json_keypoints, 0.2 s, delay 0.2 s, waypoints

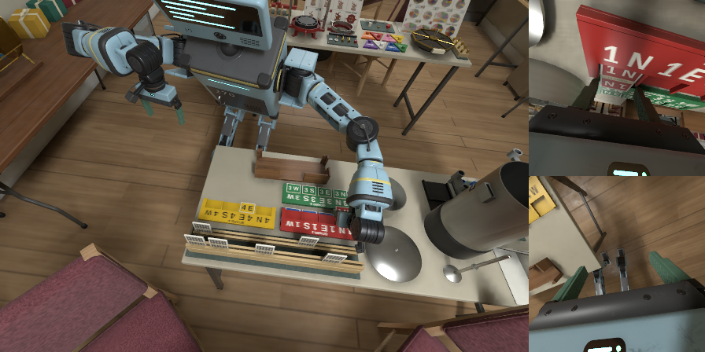R 409 -140 242, 0 0 -100, 0 -100 0, 110. L 451 561 37, -62 -12 -78, 20 -98 -1, 62. Base. Camera 923 343 833, -55 -12 -83, -30 95 6
{"right": {"points": [409.3, -140.5, 362.1, 409.3, -75.5, 242.2, 409.3, -205.5, 242.1]}, "left": {"points": [524.6, 575.9, 129.9, 458.8, 521.3, 36.4, 442.5, 601.6, 36.8]}, "base": [0.0, 0.0, 0.000]}

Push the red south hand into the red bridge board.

{"right": {"points": [408.7, -140.4, 362.4, 408.8, -75.4, 242.4, 408.8, -205.4, 242.4]}, "left": {"points": [495.3, 568.7, 144.1, 442.0, 516.3, 41.6, 425.6, 596.5, 41.9]}, "base": [0.1, -0.4, 0.000]}
